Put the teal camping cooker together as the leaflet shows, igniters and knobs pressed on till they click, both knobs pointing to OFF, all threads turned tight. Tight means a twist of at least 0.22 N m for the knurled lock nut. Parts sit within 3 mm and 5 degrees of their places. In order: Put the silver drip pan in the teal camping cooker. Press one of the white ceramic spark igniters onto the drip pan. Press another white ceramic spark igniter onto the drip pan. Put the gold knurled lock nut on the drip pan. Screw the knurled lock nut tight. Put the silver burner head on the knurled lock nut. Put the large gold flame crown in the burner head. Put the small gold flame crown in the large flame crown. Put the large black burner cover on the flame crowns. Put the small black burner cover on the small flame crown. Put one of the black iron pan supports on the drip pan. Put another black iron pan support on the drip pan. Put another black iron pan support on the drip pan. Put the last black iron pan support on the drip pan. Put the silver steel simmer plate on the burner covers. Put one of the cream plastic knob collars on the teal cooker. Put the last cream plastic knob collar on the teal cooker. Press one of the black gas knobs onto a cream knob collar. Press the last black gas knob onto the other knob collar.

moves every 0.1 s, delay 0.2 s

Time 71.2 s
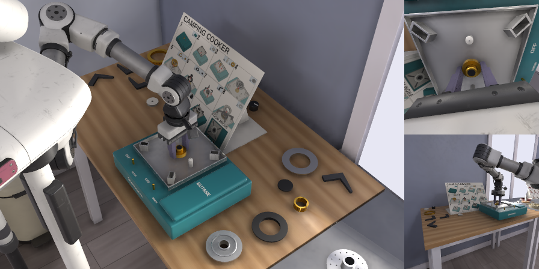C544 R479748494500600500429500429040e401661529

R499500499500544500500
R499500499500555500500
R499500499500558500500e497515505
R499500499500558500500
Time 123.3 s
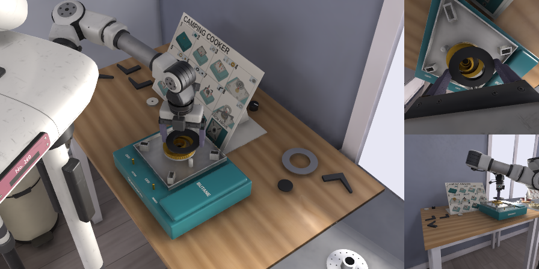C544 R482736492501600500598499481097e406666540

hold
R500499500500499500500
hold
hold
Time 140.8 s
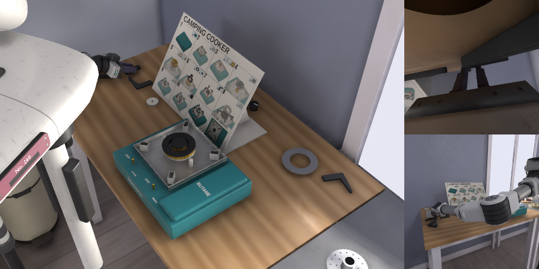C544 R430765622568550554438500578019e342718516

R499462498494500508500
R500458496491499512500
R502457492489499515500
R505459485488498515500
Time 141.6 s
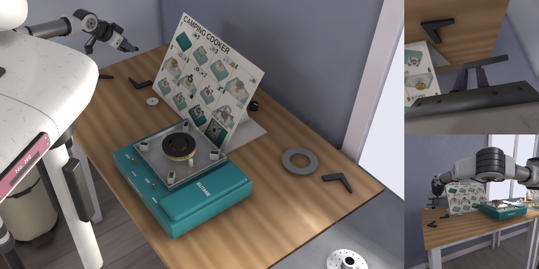C544 R433736615547578541435500576019e349673523

R526495453490493511500e516488506
R527500452490492510500e514500509
R528500452490492509500e518501512
R528500451490492508500e520505514
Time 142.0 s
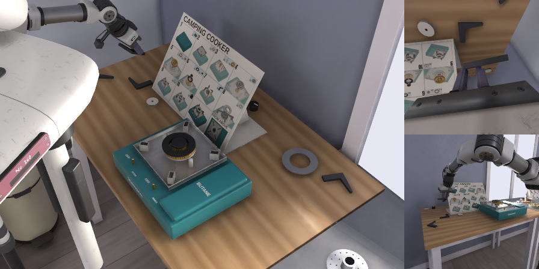C544 R442732599531589533428499570019e354664524

R528500451490492508500e525501514
R528501451489492508500e528503515
R529500450489493508500e531505516
R529500450489493508500e533502514
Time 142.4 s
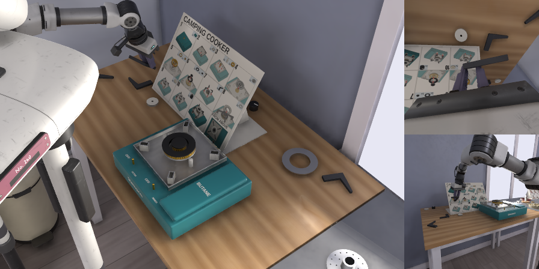C544 R453732579517596522421499561019e362665530

R528500451489492507500
R528500450488492507500
R528499450488492507500
R528499450488492506500
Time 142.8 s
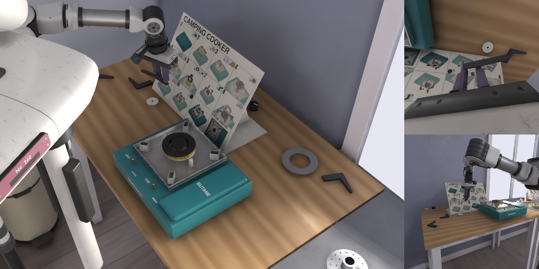C544 R467732556503600506414499550019e379664536

R528499450488492506500
R529499450488492506500
R529499450488492505500
R529499450488492504500
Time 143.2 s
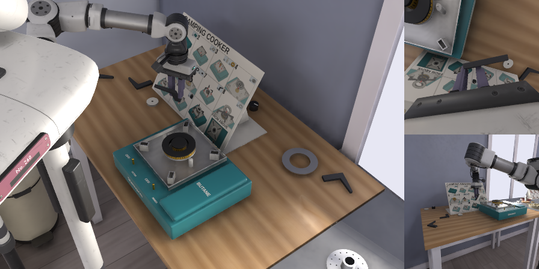C544 R478732538495599491409500541019e391664539

R529498450487492504500
R530498450487492504500
R530499450487492504500
R528501452488493503500
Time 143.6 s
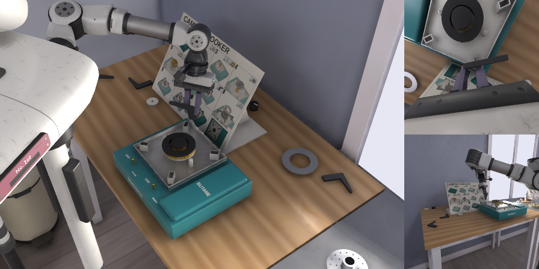C544 R492732515490595470404499529019e410667540

R526503456489493502500
R520506466491495501500
R514508478494496501500
R507506490
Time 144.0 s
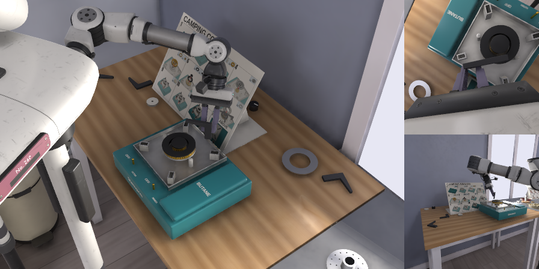C544 R504732496490588454402499520019e422673540

R502502496499499500500
hold
hold
R499501499
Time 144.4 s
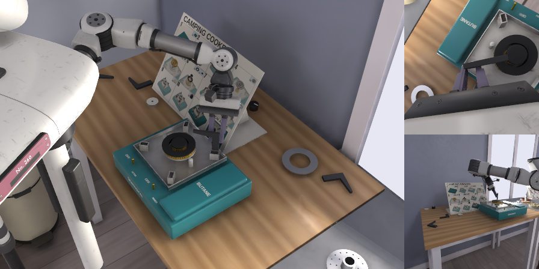C544 R506734492491586450401500517019e424674540

R498503497500501499500
hold
R499502499
R500505500
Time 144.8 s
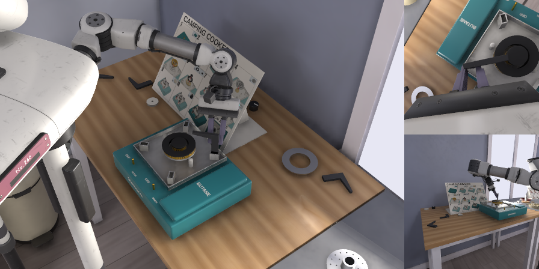C544 R506735491492586450402501518019e424675540

R500508500
R500506500
hold
hold
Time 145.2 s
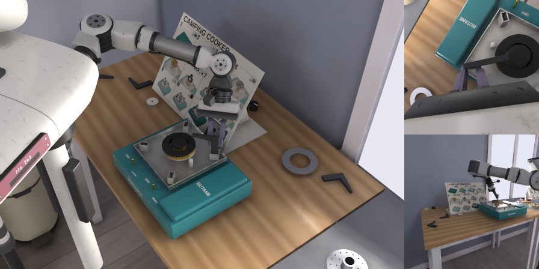C544 R506737490492586450402501518019e424676540

hold
R500504501
R500508500
R500511500
R500510500
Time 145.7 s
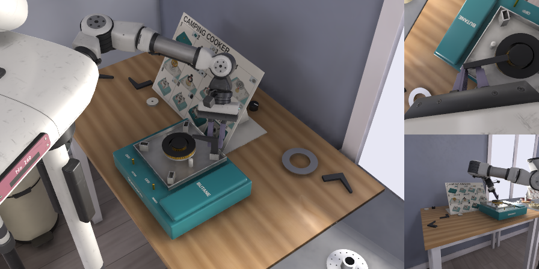C544 R506739491492586450402501518019e424676540

hold
R500502500500500500512
hold
hold
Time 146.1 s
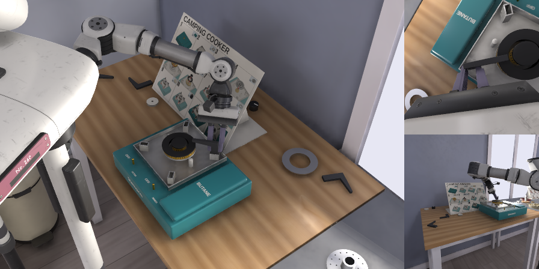C544 R506742491492586450402501518019e424678541

hold
hold
hold
hold
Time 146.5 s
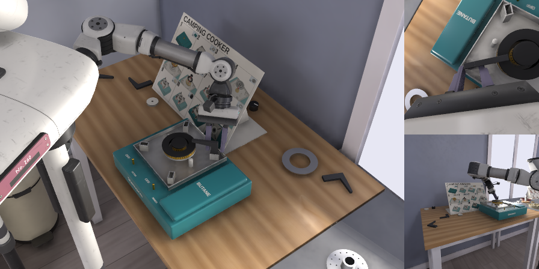C544 R506742491492586450402501518031e424678541

hold
R501494509
R501488517
R496486523
R488488525500500500509
R477492532501500500500
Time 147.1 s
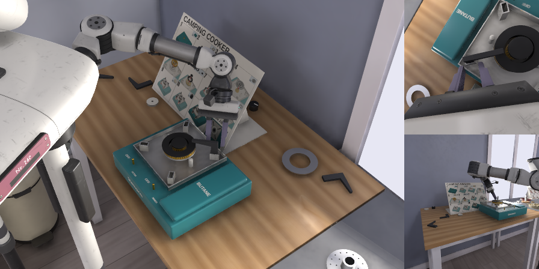C544 R505738496492586450402501518031e422677541

R466497538
R460500541501500500500
R459500541501501500500
R460500541502501500500
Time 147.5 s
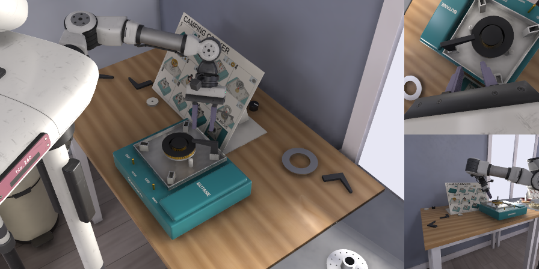C544 R492737511492587451402501517040e408675542

R460500541502501500500e461501499
R459501542502501500500
R459501542
R460500542502500500500
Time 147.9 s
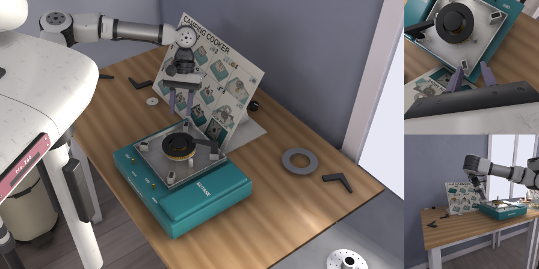C544 R475737528492588454402501519040e391675542

R460500541
R459500541502501500500
R459501541
R460501542502501501500
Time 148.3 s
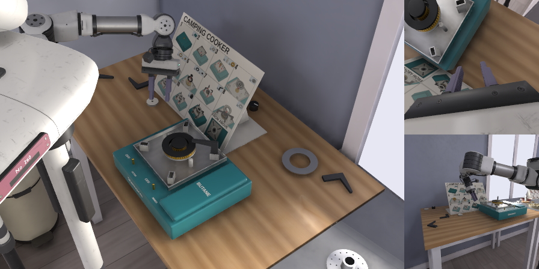C544 R458737545492589456402501519040e379675539

R460501541
R459500541
R459500541502501500500
R460501542
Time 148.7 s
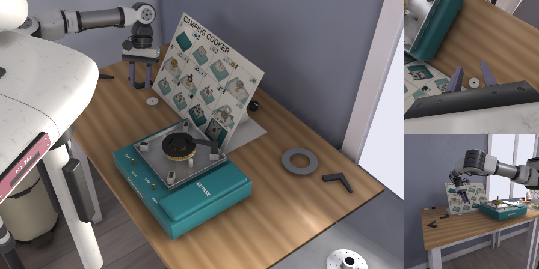C544 R441737562492590457402500520040e371675537

R460501541502501500500
R460501541e499494498
R459500542502500500500e503493500
R460500542
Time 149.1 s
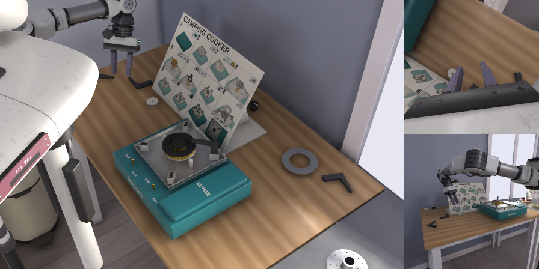C544 R423737579492591459402501521040e369675536

R460503541502501500500
R462511540502501500500
R465519537
R472526529
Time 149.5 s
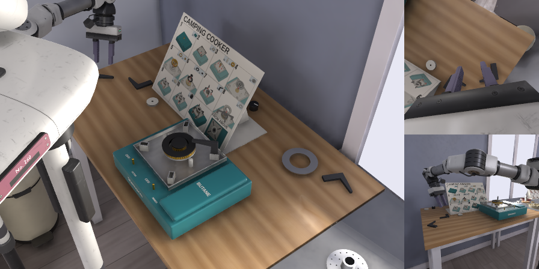C544 R406738596492592461402501521040e372678538

R480531520502501501500
R488534513
R493534508
R497531505
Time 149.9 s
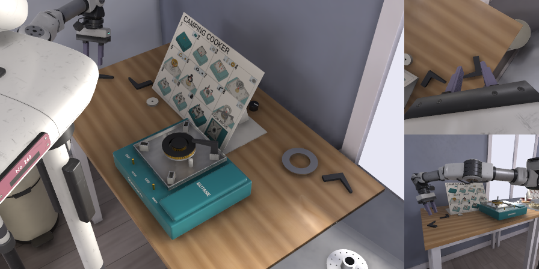C544 R397750605492592463402500522040e377686540

R499526502
R500515501
R500506500
hold
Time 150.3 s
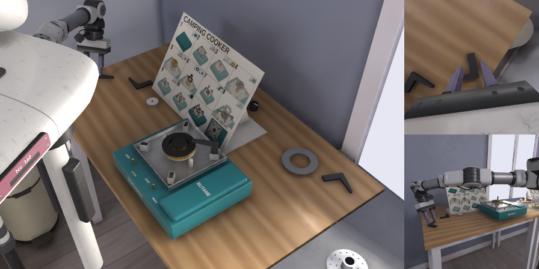C544 R396760606491592463402500522040e379692541

R500500500
R500501500
R498507500
R497513499500500499500
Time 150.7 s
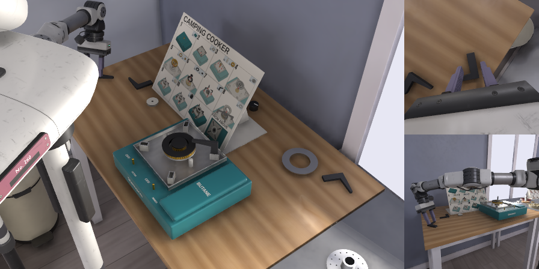C544 R396761606491593463402500522040e379693541

R498514498
R499511499
R500506500
hold
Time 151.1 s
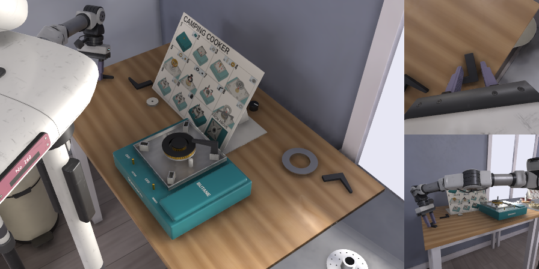C544 R395766605492593463402501522040e378695541

hold
R500502500500500500460
hold
hold
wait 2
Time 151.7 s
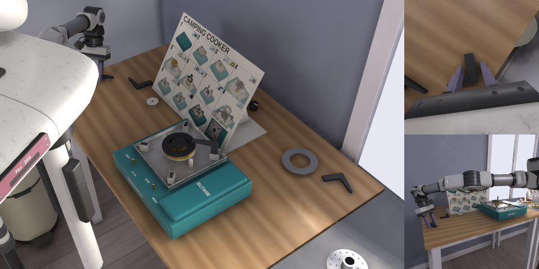C544 R395766606493593463403501522032e379695541

hold
hold
hold
R499495500
R499488500
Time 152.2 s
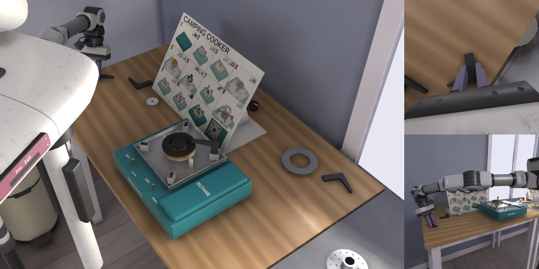C544 R395766606493593463402501522019e379695541

R500484500
R501485500
R501491500
hold
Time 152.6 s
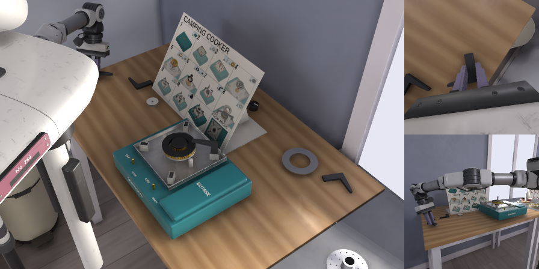C544 R395761606492593463402500522019e378692541

hold
hold
B497502500
B488508500
B476516500
